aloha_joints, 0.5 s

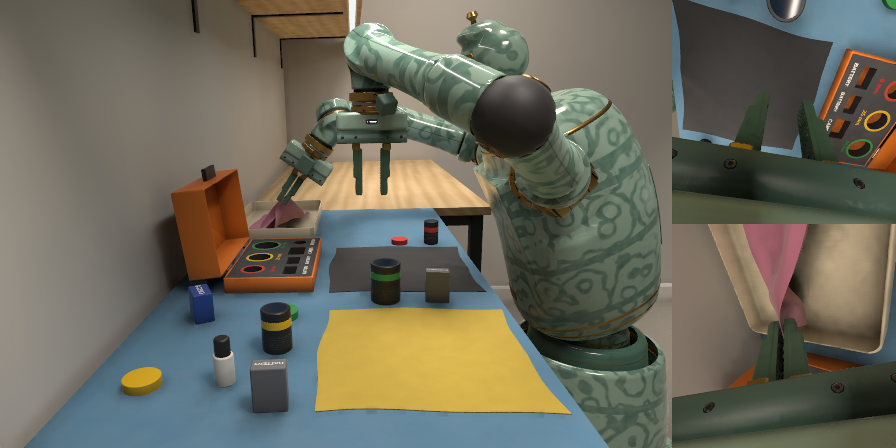R joints 133 11 -95 89 -135 94 -42, 683 7 873, 58 4 -81, -81 -5 -58, 3. L joints 157 60 -100 115 -110 135 -79, 478 285 943, 1 2 -100, 100 7 1, 29. Torso joints 71. Base. Camera 452 1104 1087, 10 -96 -24, -99 -10 -3
[2.747, 1.052, -1.737, 2.014, -1.925, 2.352, -1.376, 0.27, 2.329, 0.201, -1.660, 1.552, -2.353, 1.649, -0.726, 0.03, 0.071, 0.000, 0.000, 0.000]

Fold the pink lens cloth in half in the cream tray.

[2.747, 1.053, -1.737, 2.014, -1.925, 2.352, -1.376, 0.27, 2.344, 0.191, -1.654, 1.485, -2.301, 1.662, -0.802, 0.05, 0.071, 0.000, 0.000, 0.000]
